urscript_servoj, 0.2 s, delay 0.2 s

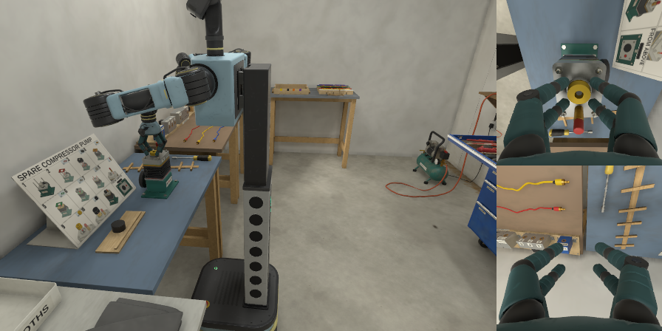R joints 80 106 -77 138 75 -80 -56, 369 -410 326, 32 -19 -93, 2 98 -19, 44, tips 19 -30 131, 19 30 131, -19 30 131, -19 -30 131. L joints 78 19 -96 111 -104 85 93, 345 -5 197, -1 0 -100, 100 0 -1, 28, tips 19 22 131, 19 -22 131, -19 -23 131, -19 22 131. Torso joints 824. Base. Camera -204 1111 667, 11 -90 -42, -99 -12 0
servoj([1.3911, 1.8442, -1.3354, 2.4089, 1.3043, -1.4047, -0.9801]) # right
rq_move(155) # right
set_thumb([0.019, -0.030, 0.131]) # right
set_index([0.019, 0.030, 0.131]) # right
set_middle([-0.019, 0.030, 0.131]) # right
set_ring([-0.019, -0.030, 0.131]) # right
servoj([1.3530, 0.3346, -1.6721, 1.9318, -1.8206, 1.4827, 1.6189]) # left
rq_move(192) # left
set_thumb([0.019, 0.022, 0.131]) # left
set_index([0.019, -0.022, 0.131]) # left
set_middle([-0.019, -0.023, 0.131]) # left
set_ring([-0.019, 0.022, 0.131]) # left
set_torso([0.824])
set_base([0.000, 0.000, 0.0000])

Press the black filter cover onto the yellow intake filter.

set_thumb([0.019, -0.031, 0.131]) # right
servoj([1.3611, 0.3353, -1.6626, 1.9378, -1.8095, 1.4923, 1.6211]) # left
rq_move(186) # left
set_thumb([0.019, 0.023, 0.131]) # left
set_index([0.019, -0.023, 0.131]) # left
set_ring([-0.019, 0.023, 0.131]) # left
set_base([0.000, 0.000, -0.0003])
